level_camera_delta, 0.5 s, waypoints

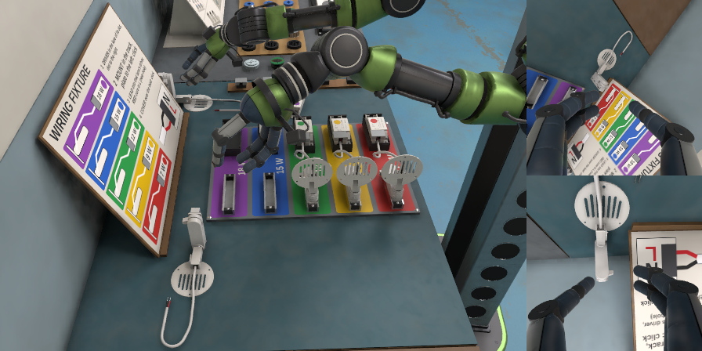R -221 655 1099, -77 63 -13, 15 -2 -99, 54, tips 0 -36 145, 12 35 147, -12 35 146. L -65 514 582, -53 84 -13, -69 -52 -50, 40, tips 0 29 145, 12 -28 146, -12 -28 146. Base. Camera 764, -2 69 73, 100 3 0

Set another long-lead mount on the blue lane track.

R487508515494511507499t500500500i500500500m500500500 L500500500500500500499t500500500i500500500m500500500 B500500500
